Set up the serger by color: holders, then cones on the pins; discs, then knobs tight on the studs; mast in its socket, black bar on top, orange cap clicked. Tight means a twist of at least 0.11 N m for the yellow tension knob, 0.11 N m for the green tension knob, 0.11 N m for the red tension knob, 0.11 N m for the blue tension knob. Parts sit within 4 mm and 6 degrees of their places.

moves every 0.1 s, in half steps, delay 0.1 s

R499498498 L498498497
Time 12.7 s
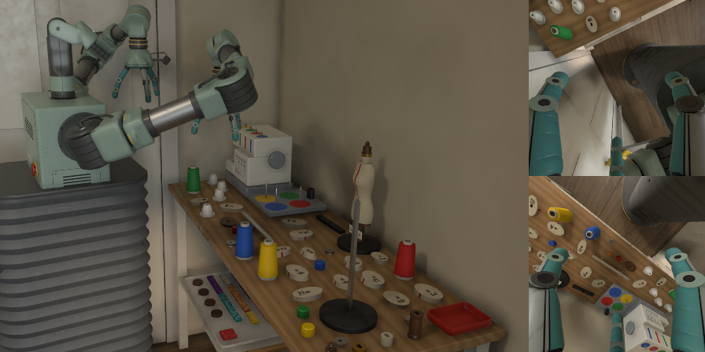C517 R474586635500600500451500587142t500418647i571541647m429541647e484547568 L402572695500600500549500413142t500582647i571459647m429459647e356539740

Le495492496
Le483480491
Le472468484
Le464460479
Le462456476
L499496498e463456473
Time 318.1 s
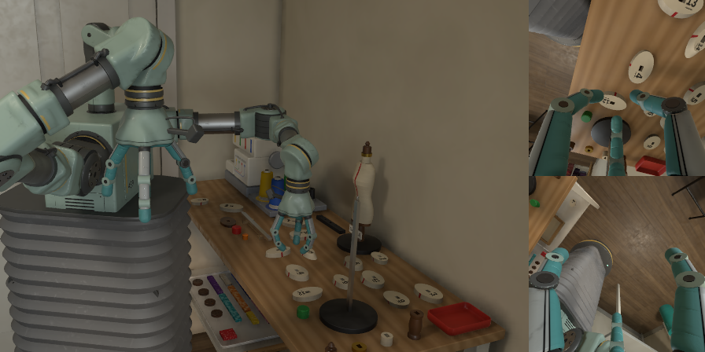C517 R455576461500600500421500439142t500418647i571541647m429541647e401553433 L525648565499600501528500596044t500530647i526485647m474485646e507582629

L517558366499524498500
L517558369499524498500
L515550381497522499500
L511542402497518499500
L508526435497512499500
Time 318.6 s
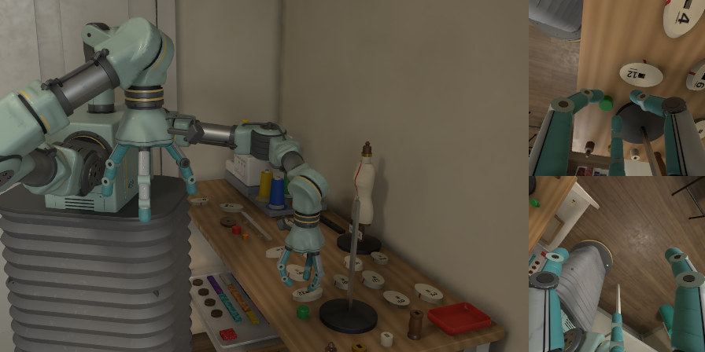C517 R455576461500600500421500439142t500418647i571541647m429541647e401553433 L529659539499600501542500591044t500530647i526485647m474485646e504589602

hold
hold
hold
hold
hold
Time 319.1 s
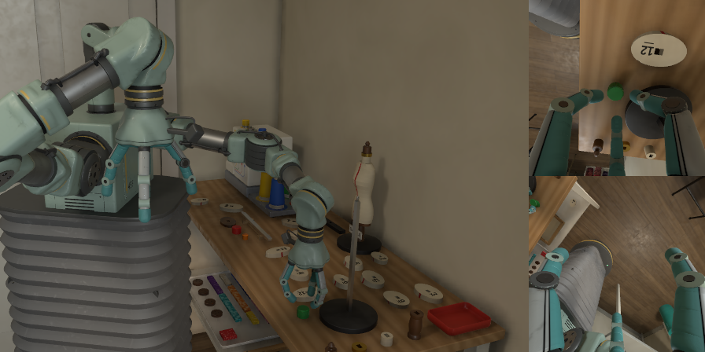C517 R455576461500600500421500439142t500418647i571541647m429541647e401552433 L530662533499600500546500589044t500530647i526485647m474485646e502591597

L493518504
L491536508
L491548508
L492546507
L496530505
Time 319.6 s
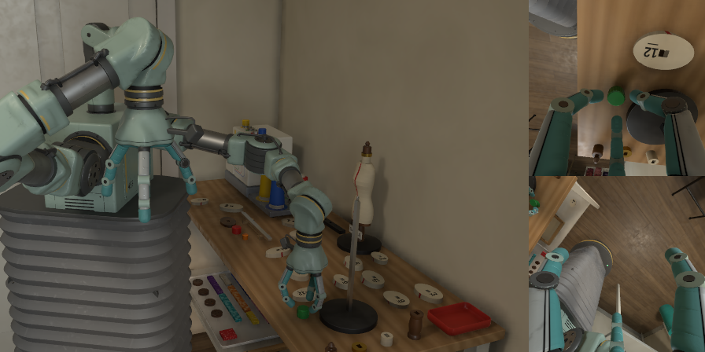C517 R455576461500600500421500439142t500418647i571541647m429541647e401553433 L529667533499600500546500589044t500530647i526485647m474485646e502595597

hold
hold
hold
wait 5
Lt500494500i495503500m504502500
hold
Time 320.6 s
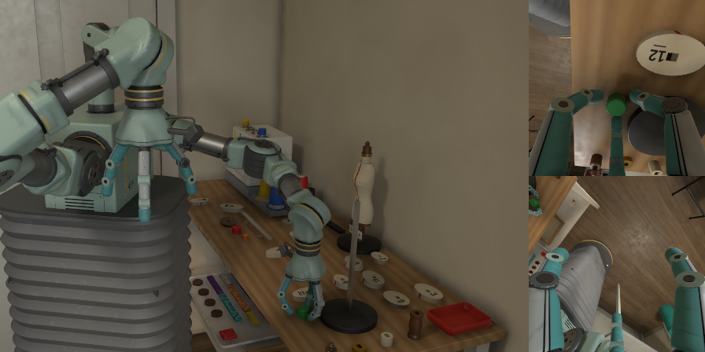C517 R455576461500600500421500439142t500418647i571541647m429541647e401553433 L529671534500600500546500589044t500530647i526485647m474485646e502596597

Lt500494500i495503500m504502500
Lt500494500i495503500m504502500
Lt500494500i495503500m504502500
Lt500494500i495503500m504503500
Lt500494500i495503500m504503500
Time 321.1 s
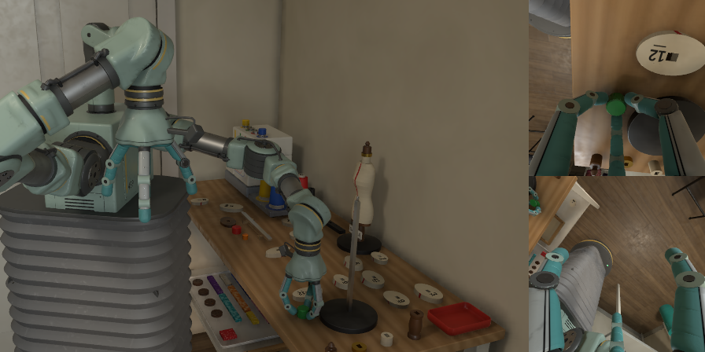C517 R455576461500600500421500439142t500418647i571541647m429541647e401552433 L529671534500600500546500589027t500520647i518489647m480488647e502596597

Lt500500499i499501499m502501500
Lt500494497i492506496m507504497
Lt500488494i485510491m514508492
Lt500483492i480512488m519511489
hold
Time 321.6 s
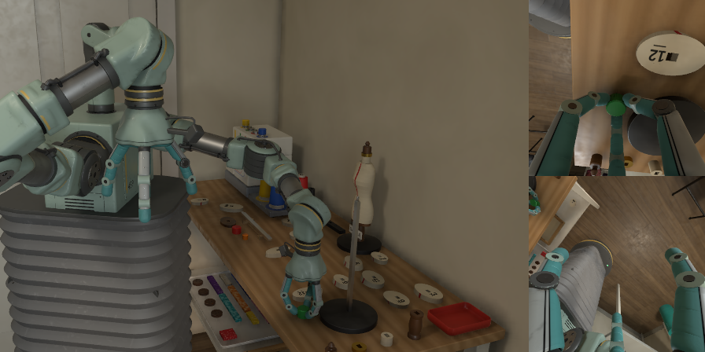C517 R455576461500600500421500439142t500418647i571541647m429541647e401553433 L529671534500600500546500589023t500518647i517490647m482490646e502596597

L499482505500496500500t500489495i486508493m512507494
L497458511500488500500
L496436533500476500500
L494428564502462499500
L491434598502454499500
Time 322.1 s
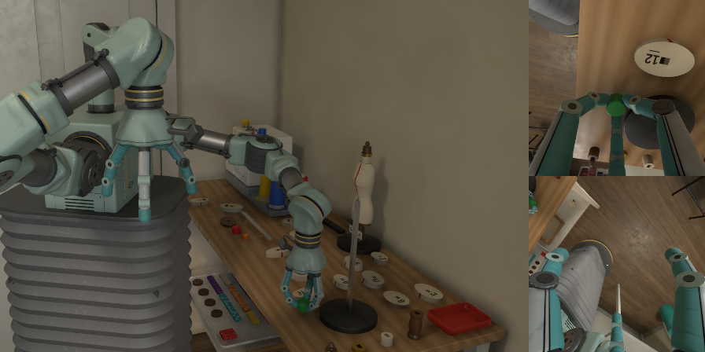C517 R455576461500600500421500439142t500418647i571541647m429541647e401552433 L529664537500600500537500593023t500518646i517490647m482490646e504592602

L490444623500452500500
L487452634500454500500i485509492m514508493
L486458637500452500500
L486462637500452500500t500487494i484511491m515509492
L487462638500450500500t500488494i486510492m514508493
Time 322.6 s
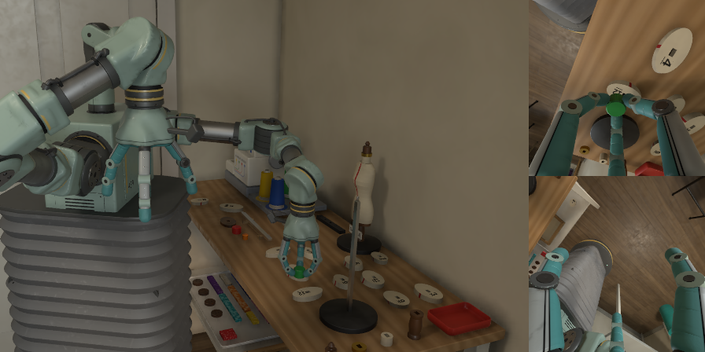C517 R455576461500600500421500439142t500418647i571541647m429541647e401553433 L527655561500600500506500600023t500518646i517490647m482490646e507586629

L487462638500450500500t500489495i487509493m513507494
L487462638501448502500
L487464638501448502500i486509493
L489464637501448502500
L490466627500454500500
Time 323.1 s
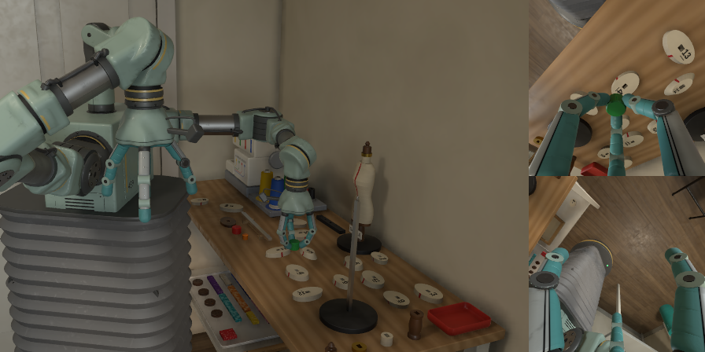C517 R455576461500600500421500439142t500418647i571541647m429541647e401553433 L525648587500600500472500596023t500518646i517490647m482489646e503584655

L490470611500460500500
L490478581500470500500
L494486548
hold
L498496508
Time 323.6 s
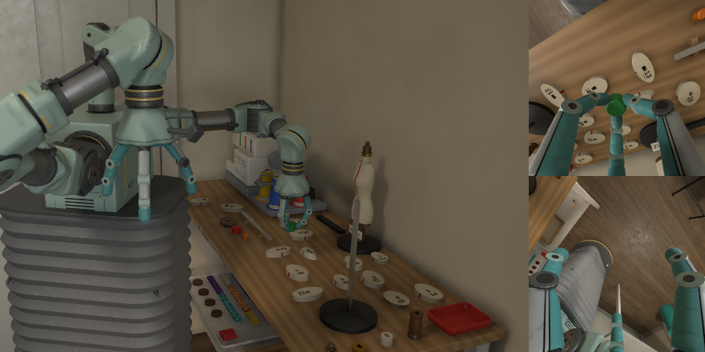C517 R455576461500600500421500439142t500418647i571541647m429541647e401553433 L523644603500600500454501589023t500518646i517490647m482489646e497582668

hold
hold
hold
B500504504
B498515516
B496531532
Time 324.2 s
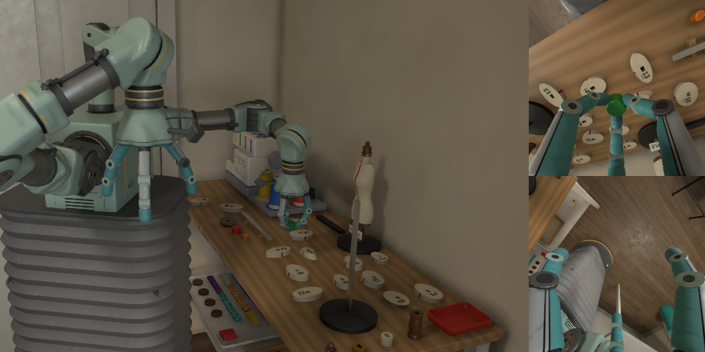C517 R455577461500600501421500438142t500418647i571541647m429541647e403553434 L523644604500600500453500588023t500518646i517490647m482489646e496582672

B494547548
B493557557
B492560561
B492556558
B494546548
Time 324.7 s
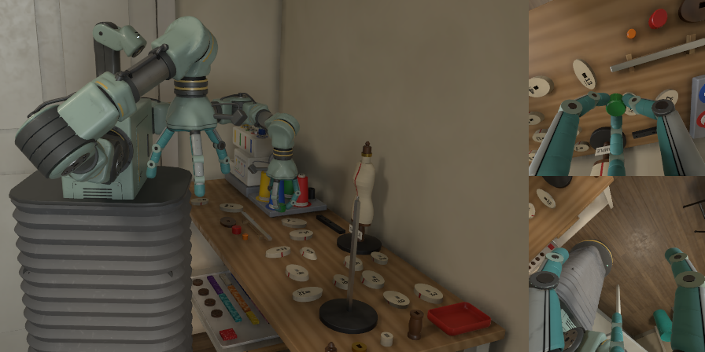C517 R473576500500600499433499426142t500418647i571541647m429541647e427552464 L515645652500600499438501579023t500518646i517490647m482489646e475582714

B496532533
B498514515
hold
hold
hold
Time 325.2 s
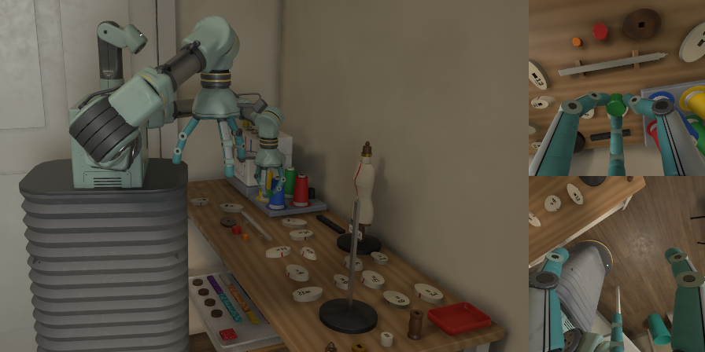C517 R478576515500600500439500421142t500418647i571541647m429541647e433553473 L509644669500600500433500574023t500518646i517490647m482489646e467582726

hold
hold
hold
hold
hold
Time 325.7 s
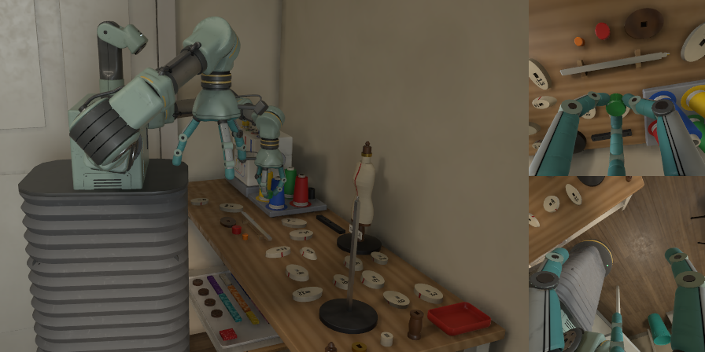C517 R478576516500600500439500421142t500418647i571541647m429541647e434553474 L509644670500600500433500574023t500518646i517490647m482489646e467582726

hold
hold
hold
hold
L486486527500490500500
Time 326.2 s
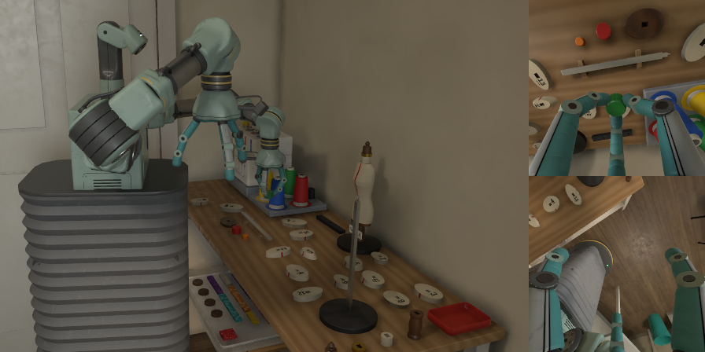C517 R479576515500600500439500421142t500418647i571541647m429541647e434553474 L509644669500600500433500574023t500518646i517490647m482489646e467582726

L475476555500480500500
L459460590500466500500
L449452613500458500500
L442448626500454500500
L442446628500452500500
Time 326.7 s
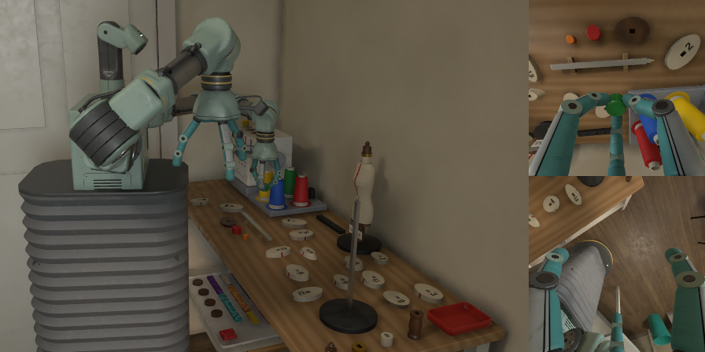C517 R478576515500600500439500421142t500418647i571541647m429541647e434553474 L503639682500600500421500561023t500518646i517490647m482489646e455579737

L442444628500452500500
L442444628500450500500
L440444629500450500500
L440446629500450500500
L440444629501452502500
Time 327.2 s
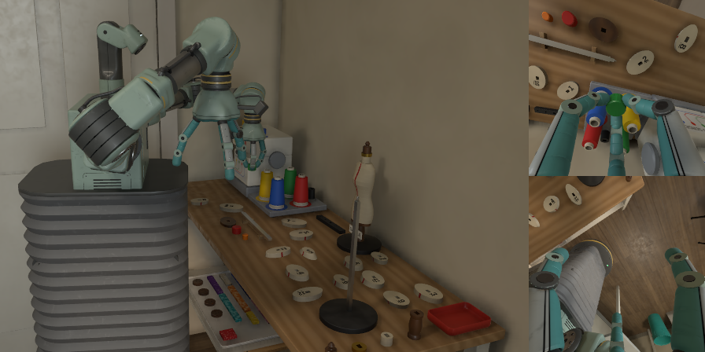C517 R478576515500600500439500421142t500418647i571541647m429541647e434553474 L492628707501600500406501533023t500518646i517490647m482489646e433576750

L440446629501454502500
L444444629501456502500i486508493m513508494
L447446630500458500500i485509492m513509493
L454444633500458500500i486508493
L461444633500456500500m513508493
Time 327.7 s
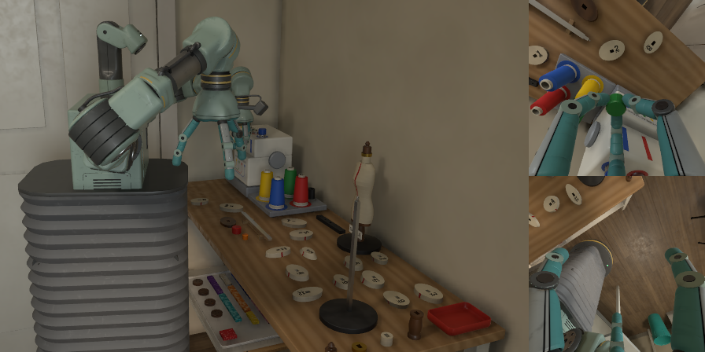C517 R478576515500600500439500421142t500418647i571541647m429541647e434553474 L482618732500600500400500503023t500518646i517490647m482490646e415575755

L474442635501450502500t500488495i484510492m515509492
L486444637501446502500t500487494i482511490m517510491
L509446635501438502500t500485493i481512489m519511489
L532450630502436499500e548460487
L554456621503440501500
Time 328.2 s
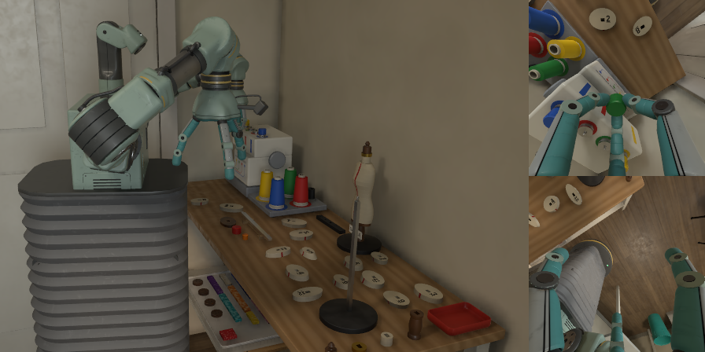C517 R478576515500600500439500421142t500418647i571541647m429541647e434553474 L478608758500600499405500469022t500518646i516490647m482490646e413572755

L571464611503448501500
L570482593503454501500
L560504573503454501500
L540514548503464501500
hold
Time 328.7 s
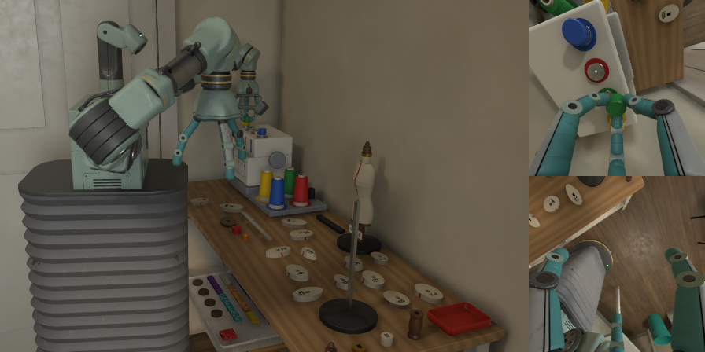C517 R479576515500600500439500421142t500418647i571541647m429541647e434553474 L490604778499600499422499438022t500518646i516490647m482490646e431565749

L508504509502490499500t500486494i483511490m517509491
Lt500490495i487509493m513507493
hold
L499496498502500499500
Li486508493m513507494
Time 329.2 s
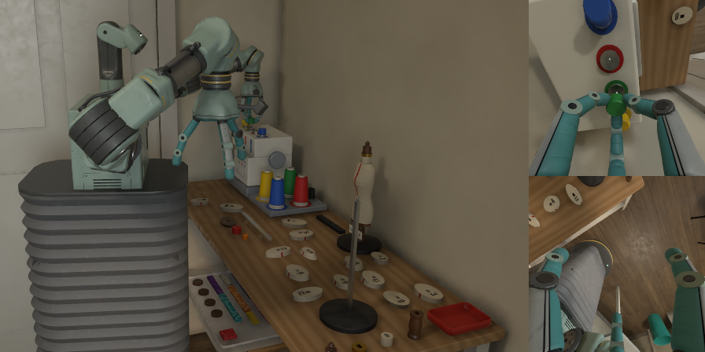C517 R478576515500600500439500421142t500418647i571541647m429541647e434553474 L492605780500600499426499433023t500518646i517490647m482490646e433565748

hold
hold
hold
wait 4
L498500497
L498504497
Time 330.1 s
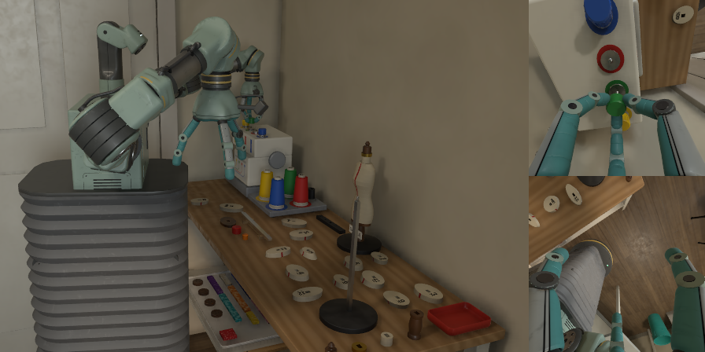C517 R478576515500600500439500421142t500418647i571541647m429541647e434553474 L492605780500600500426500433023t500518646i517490647m482490646e433565748

L497506495
L497508495
L497510495
L497510495
L498510497
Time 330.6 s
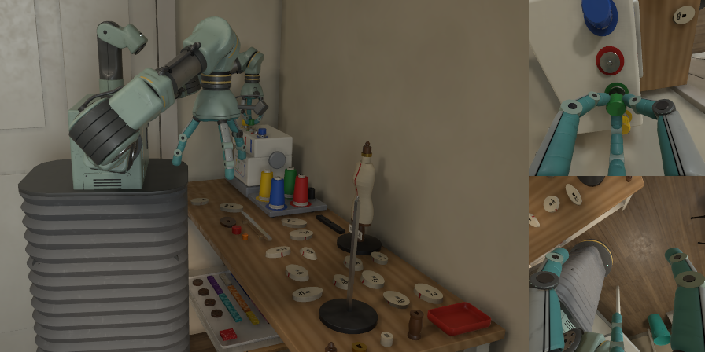C517 R478576515500600500439500421142t500418647i571541647m429541647e434553474 L492607780500600500426500433023t500518646i517490647m482490646e432567749

L498508497
L499508498
L499510498
Lm513508493
L497504499t500488495
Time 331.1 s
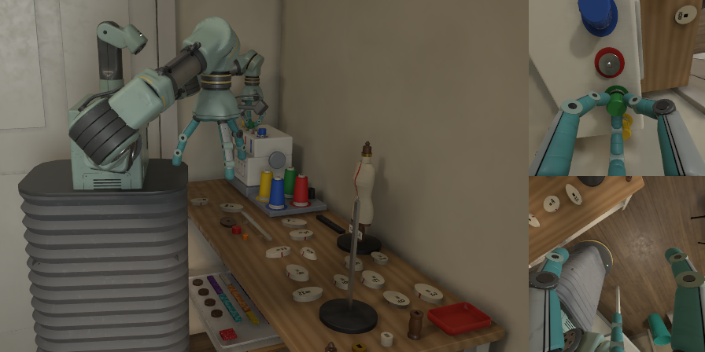C517 R478576515500600500439500421142t500418647i571541647m429541647e434553474 L492609779500600500426500433023t500518646i517490647m482490646e431568749

Lt500487494i484509491m515508492
Lt500485494i482510490m517509491
Lt500484493i481511489m518510490
L497498499
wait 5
L497500499500516500500t500486493i483510490m516509491
L497500499500536500500i482511490m517509491
L498500501499572498500t500485492i481512489m518510490
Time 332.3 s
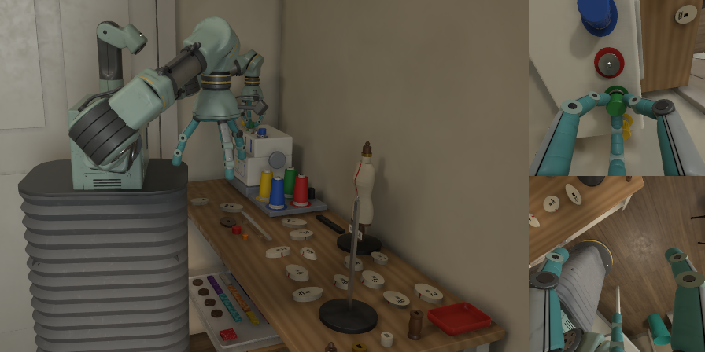C517 R478576515500600500439500421142t500418647i571541647m429541647e434553474 L492609779500600500424500435022t500518647i517490646m482490645e431568749

L498500501499606498500
L498500501499632498500t500485493
L498500501500644500500
L500500500500648500500
L500500500500650500500
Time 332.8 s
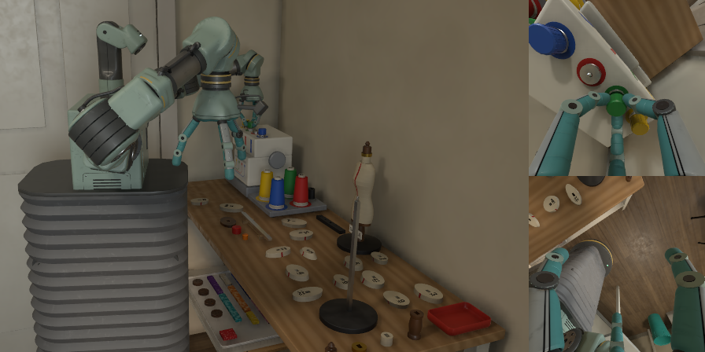C517 R478576515500600500439500421142t500418647i571541647m429541647e434553474 L492609780500600500400500501022t500518646i517491646m482490645e431566749

L500500500499650498500
L500500500499650498500
L500500500499650498500
L500500500499650498500m517509491
L500500500499650498500
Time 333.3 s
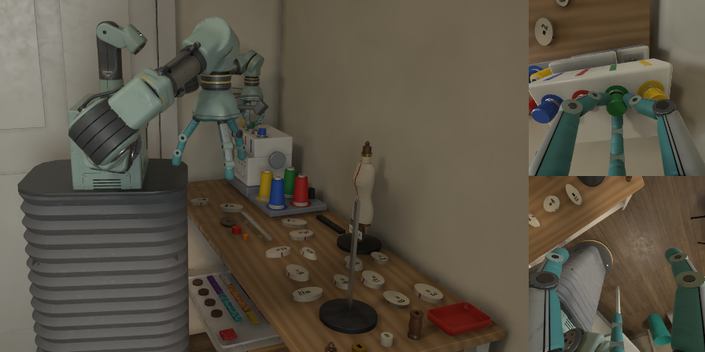C517 R478576515500600500439500421142t500418647i571541647m429541647e434553474 L492609780500600500446500584022t500518646i517491646m483491645e431564749

L500500500499650498500
L499500498500650500500
L501500497502650499500
L501500497501650497500
L501500497499650498500
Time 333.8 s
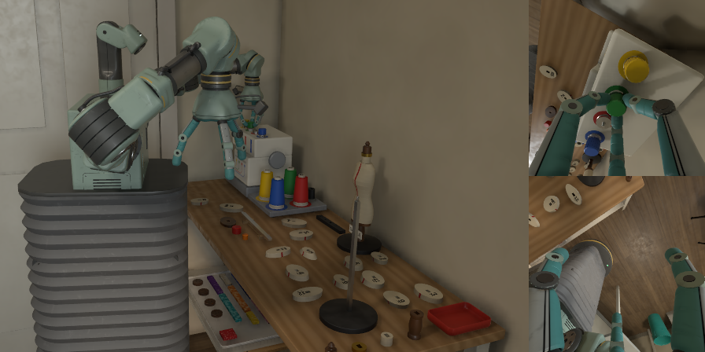C517 R478576515500600500439500421142t500418647i571541647m429541647e434553474 L492609780500600500540500591022t500518646i517491646m483490645e431562748

L501500497499650498500
L501500497500652500500
L498500497500652500500
L498500497500650500500
L498500497499650498500
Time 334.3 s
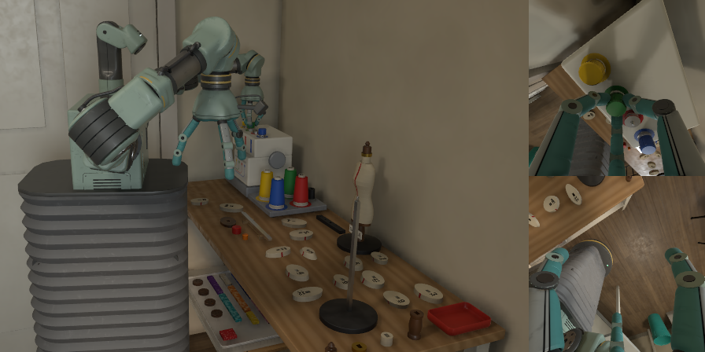C517 R478576515500600500439500421142t500418647i571541647m429541647e434553474 L493610780500600500599500516022t500518646i517491646m483490645e431561748

L498500497499650498500
L498500497499650498500
L498500497499650498500
L498500497499650498500
L496500498499650498500
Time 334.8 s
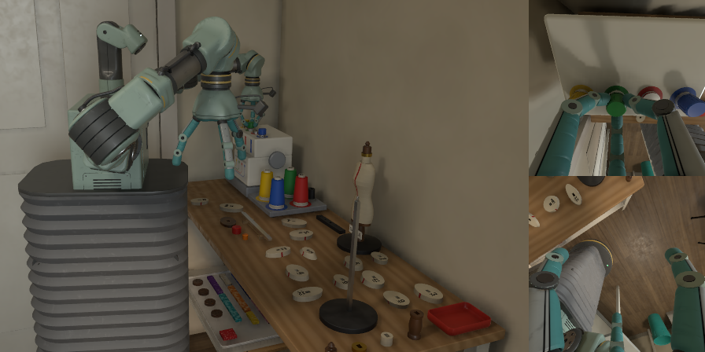C517 R478576515500600500439500421142t500418647i571541647m429541647e434553474 L493610780500600500568500427022t500518646i517490646m483490645e430559748

L496500498500650500500
L497500499500644500500
L497500499500606500500
L497500499500564500500
hold
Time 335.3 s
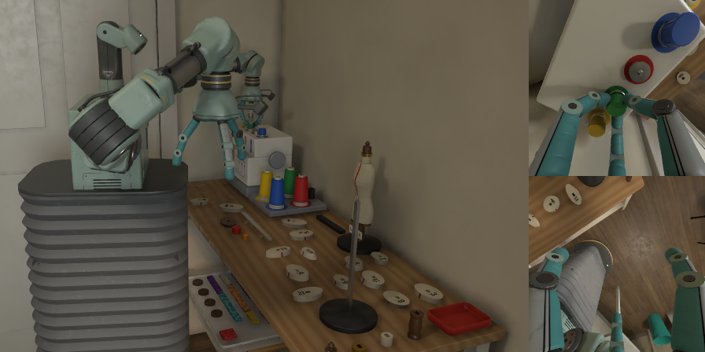C517 R478576515500600500439500421142t500418647i571541647m429541647e434553474 L492610779500600500485500401022t500518646i517490646m482490645e430558747

hold
hold
hold
L497498499499498498500t500488495i486509493m513507494
L497494499499494498500t500496498i495503498m505502498
L497494499500484500500t500501500i501500500m499500500
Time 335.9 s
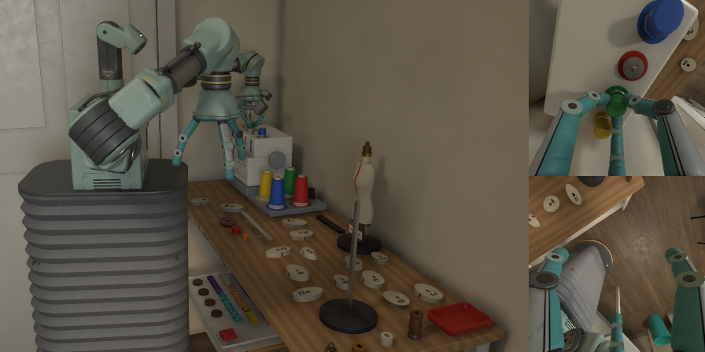C517 R478576515500600500439500421142t500418647i571541647m429541647e434553474 L492610779500600500478500402023t500518647i517490647m482490646e430558747

L497494499500468500500t500502500i502499500m498499500
L499496498500432500500t500503500i502498500m497499500
L499496498500394500500t500503500i503498500m497498500
L497496499500366500500
L497498499500352500500t500503500i502499500m499499500
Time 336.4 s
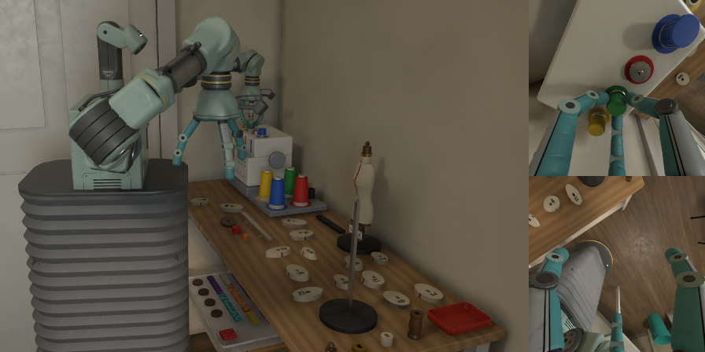C517 R478576515500600500439500421142t500418647i571541647m429541647e434553474 L493609779500600500515500401031t500523647i520488647m479488646e430559748

L498498501500348500500
L497498499500346500500
L497498499501346502500m500500501
L497496499501346502500
L497496499501346502500
